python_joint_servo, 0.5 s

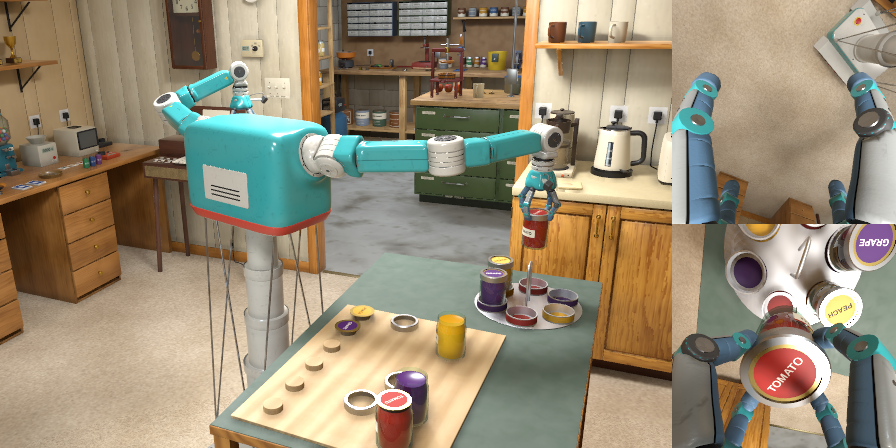R joints 39 91 -34 52 -87 95 74, 362 -736 1078, 0 2 -100, 19 98 2, 64, tips 0 -38 123, 40 0 123, 0 39 122, -38 0 122. L joints 46 92 -16 112 -73 113 -52, 347 438 1200, 0 0 -100, 0 -100 0, 126, tips 0 73 123, 73 0 123, 0 -73 123, -73 0 123. Torso joints 523. Base. Camera -1283 -1407 1645, 72 61 -33, 64 -77 -3
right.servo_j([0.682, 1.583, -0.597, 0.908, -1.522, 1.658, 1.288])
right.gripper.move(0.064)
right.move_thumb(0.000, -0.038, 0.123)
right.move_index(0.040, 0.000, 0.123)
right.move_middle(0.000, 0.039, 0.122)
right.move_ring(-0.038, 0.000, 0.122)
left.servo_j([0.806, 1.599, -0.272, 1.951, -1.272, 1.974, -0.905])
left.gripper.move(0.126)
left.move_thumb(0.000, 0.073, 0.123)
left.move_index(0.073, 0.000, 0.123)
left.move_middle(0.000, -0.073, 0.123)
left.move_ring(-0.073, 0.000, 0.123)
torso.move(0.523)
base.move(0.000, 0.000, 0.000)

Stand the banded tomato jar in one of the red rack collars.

right.servo_j([0.719, 1.552, -0.613, 0.876, -1.558, 1.656, 1.235])
right.gripper.move(0.049)
right.move_thumb(0.000, -0.010, 0.112)
right.move_index(-0.002, 0.000, 0.104)
right.move_middle(0.000, -0.001, 0.105)
right.move_ring(0.001, 0.000, 0.105)
left.servo_j([0.803, 1.601, -0.271, 1.952, -1.271, 1.973, -0.906])
